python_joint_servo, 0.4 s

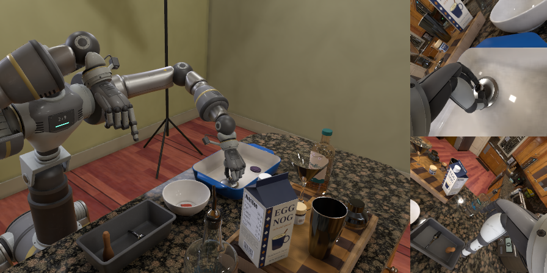R joints 137 32 -80 97 -95 97 -116, 601 -72 361, 0 0 -100, 100 0 0, 61, tips 13 -11 103, 13 89 104, 5 36 63, -9 34 55, -18 33 51. L joints -44 112 42 95 110 -31 -17, 632 361 20, 0 0 -100, -86 50 0, 8, tips 15 -24 90, 15 -52 91, 5 -36 60, -8 -33 54, -18 -33 48. Torso joints 203. Camera 1203 -535 718, -55 71 -44, 78 62 3
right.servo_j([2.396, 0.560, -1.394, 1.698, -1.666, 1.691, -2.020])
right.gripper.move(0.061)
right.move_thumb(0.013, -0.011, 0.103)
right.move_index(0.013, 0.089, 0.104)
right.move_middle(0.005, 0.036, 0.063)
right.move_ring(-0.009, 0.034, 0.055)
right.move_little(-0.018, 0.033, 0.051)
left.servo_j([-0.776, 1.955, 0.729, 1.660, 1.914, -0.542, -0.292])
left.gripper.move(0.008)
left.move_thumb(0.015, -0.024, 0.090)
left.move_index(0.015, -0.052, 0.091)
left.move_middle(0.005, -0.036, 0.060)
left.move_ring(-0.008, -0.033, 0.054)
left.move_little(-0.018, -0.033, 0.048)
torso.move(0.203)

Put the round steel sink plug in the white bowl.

right.servo_j([2.394, 0.560, -1.394, 1.698, -1.667, 1.690, -2.020])
right.move_thumb(0.013, -0.010, 0.103)
right.move_little(-0.018, 0.032, 0.051)
left.servo_j([-0.715, 1.939, 0.746, 1.673, 1.907, -0.616, -0.273])
left.gripper.move(0.000)
left.move_thumb(0.015, -0.027, 0.089)
left.move_index(0.016, -0.047, 0.089)
left.move_middle(0.005, -0.036, 0.056)
left.move_ring(-0.008, -0.033, 0.051)
left.move_little(-0.017, -0.033, 0.045)
